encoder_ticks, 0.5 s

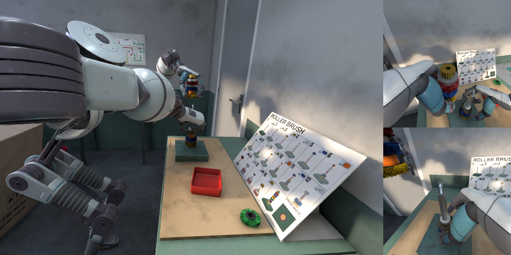R joints -15 119 54 141 60 -41 108, 589 -73 965, 0 57 -82, 100 0 -1, 43, tips 21 15 153, 22 101 155, 8 55 93. L joints 135 55 -67 133 81 -74 93, 591 43 1125, 0 -54 -84, -100 1 0, 47, tips 21 -24 153, 30 -91 155, 6 -92 154. Torso joints 284. Base. Camera 494 -872 1262, 11 94 -33, 99 -10 5
1879,3398,2661,3650,2726,1584,3276,43,21,15,153,22,101,155,8,55,93,3580,2679,1289,3562,2972,1203,3101,47,21,-24,153,30,-91,155,6,-92,154,284,0,0,2048

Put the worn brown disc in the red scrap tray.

1877,3402,2663,3650,2722,1583,3283,43,21,14,153,22,102,155,8,54,93,3583,2683,1290,3560,2979,1197,3091,32,26,-62,142,29,-68,149,6,-79,151,284,0,0,2048
